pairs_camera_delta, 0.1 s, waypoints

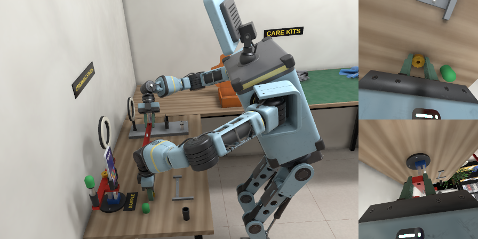R -157 32 1607, 6 98 -21, 100 -7 -5, 26. L -121 327 1312, 9 88 48, 0 48 -88, 29. Base. Camera 1703, -9 -88 -47

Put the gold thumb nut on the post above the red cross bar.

R: position x=+1 y=+0 z=-1 rotation rx=-0.2 ry=-0.3 rz=+0.2 grip=-26 | L: position x=+13 y=-91 z=-3 rotation rx=-1.5 ry=-17.9 rz=-9.9 grip=-29 | base forward=+0 left=+0 turn_left=+0.0
